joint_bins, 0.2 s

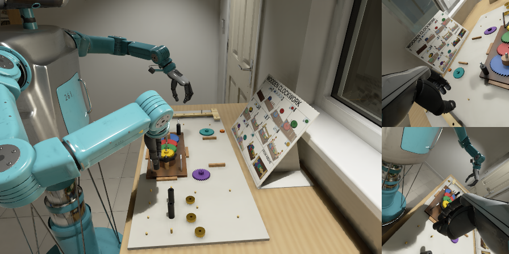R joints 54 58 -47 106 102 -77 -52, 414 -229 148, 0 2 -100, 0 100 2, 8, tips 15 34 124, 25 55 125, 5 58 125. L joints 71 65 -74 110 65 -53 24, 504 272 134, 0 0 -100, -91 42 0, 26, tips 15 -26 124, 24 -67 126, 6 -68 125. Torso joints 360. Base. Camera 480 -863 564, 5 89 -45, 100 -6 -1

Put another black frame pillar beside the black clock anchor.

135 106 121 132 123 118 127 0 128 128 128 128 128 128 128 128 128 128 128 128 128 128 128 128 71 128 128 128 128 128 128 128 128 128 128 128 128 128
